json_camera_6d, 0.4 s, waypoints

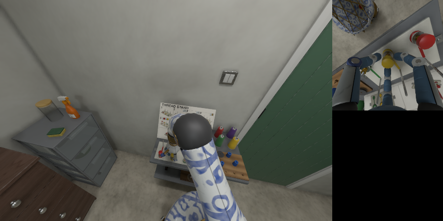R 46 306 760, 1 77 64, -24 -62 75, 35, tips 0 -25 147, 22 12 147, -22 13 147. Base. Camera 785, 0 -76 -65
{"arm": {"position": [0.046, 0.306, 0.760], "rotation": [-0.971, 0.156, -0.180, -0.238, -0.618, 0.749], "gripper": 0.035, "thumb": [0.000, -0.025, 0.147], "index": [0.022, 0.012, 0.147], "middle": [-0.022, 0.013, 0.147]}, "base": [0.000, 0.000, 0.000]}

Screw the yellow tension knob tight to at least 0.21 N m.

{"arm": {"position": [0.046, 0.306, 0.760], "rotation": [-0.464, 0.566, -0.682, -0.886, -0.290, 0.362], "gripper": 0.035, "thumb": [0.000, -0.025, 0.147], "index": [0.022, 0.012, 0.147], "middle": [-0.023, 0.012, 0.147]}, "base": [0.000, 0.000, 0.000]}
